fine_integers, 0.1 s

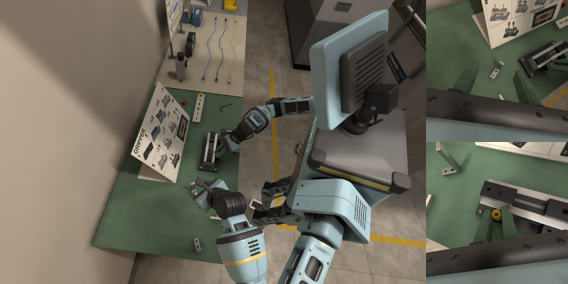R 427 70 87, 41 48 -78, 76 -65 0, 17. L 408 317 236, 62 -24 -74, -36 -93 0, 62. Base. Camera 289 547 984, 18 -50 -85, -90 -43 6
42722,6952,8715,-24794,-11329,-8750,1655,40833,31667,23561,27647,-5133,10613,6193,0,0,0

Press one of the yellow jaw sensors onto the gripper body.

42835,7055,8025,-24867,-11350,-8625,0,40874,31676,23563,27648,-5132,10612,6193,-2,-13,0
